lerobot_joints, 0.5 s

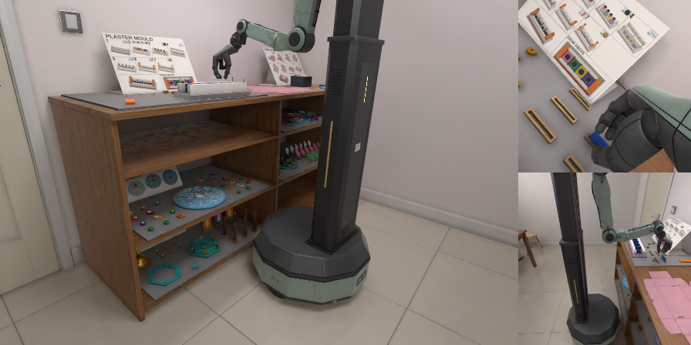R joints -1 3 104 11 -71 -15, 590 63 972, 0 2 -100, 96 27 1, 21, tips 20 36 148, 31 76 150, 8 76 150, -13 48 80. Torso joints 826. Base. Camera -679 1173 1045, 62 -70 -35, -74 -67 2
{"j1.pos": -0.8, "j2.pos": 3.0, "j3.pos": 104.0, "j4.pos": 10.6, "j5.pos": -71.0, "j6.pos": -14.9, "grip.pos": 18, "thumb_x.pos": 19.8, "thumb_y.pos": 36.3, "thumb_z.pos": 148.5, "index_x.pos": 30.9, "index_y.pos": 75.9, "index_z.pos": 150.4, "middle_x.pos": 7.8, "middle_y.pos": 76.1, "middle_z.pos": 150.1, "ring_x.pos": -13.3, "ring_y.pos": 48.0, "ring_z.pos": 79.8, "t1.pos": 826.1, "forward.pos": 0.0, "left.pos": 0.0, "turn_left.pos": 0.0}

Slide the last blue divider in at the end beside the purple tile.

{"j1.pos": -2.3, "j2.pos": 5.9, "j3.pos": 99.8, "j4.pos": -0.9, "j5.pos": -68.4, "j6.pos": 1.2, "grip.pos": 18, "thumb_x.pos": 19.6, "thumb_y.pos": 35.8, "thumb_z.pos": 148.5, "index_x.pos": 31.0, "index_y.pos": 76.3, "index_z.pos": 150.3, "middle_x.pos": 7.8, "middle_y.pos": 76.2, "middle_z.pos": 150.0, "ring_x.pos": -13.3, "ring_y.pos": 47.9, "ring_z.pos": 79.8, "t1.pos": 826.1, "forward.pos": 0.0, "left.pos": 0.0, "turn_left.pos": 0.0}
